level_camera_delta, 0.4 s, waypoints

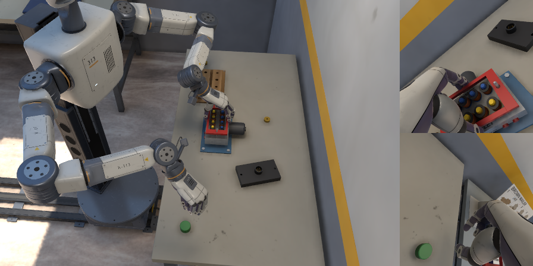R -21 993 512, -11 97 -24, 91 0 -42, 15, tips 15 26 124, 15 68 126, 7 44 74, -10 40 66, -22 39 60. L 73 1053 942, 2 100 -3, -99 3 10, 79, tips 14 -1 125, 23 -95 127, 6 -94 125, -10 -43 56, -22 -42 51. Base. Camera 1144, 0 77 63, 100 0 0

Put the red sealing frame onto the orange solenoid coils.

R500500500500500500499t500501500i500499500m500500500r500500500l500500500 L500516500500500499485t500477500i499505501m500517498r500501500l501500500 B500500500
